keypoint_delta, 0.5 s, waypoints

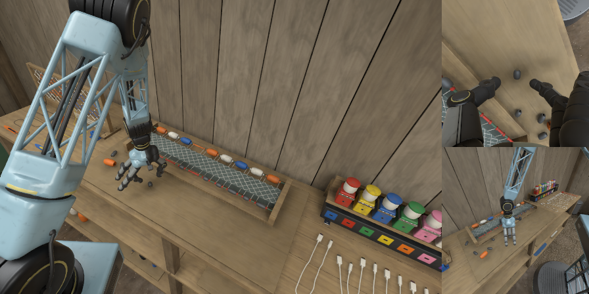R -257 802 718, 3 100 2, -90 4 -43, 59, tips 0 -42 176, 30 123 159, 0 40 178, -30 124 157. Base. Camera 878, 5 65 76, 100 -7 0

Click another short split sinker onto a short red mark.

R499538500473500486526498511t500515500i500502498m500484500r500500500 B500500500
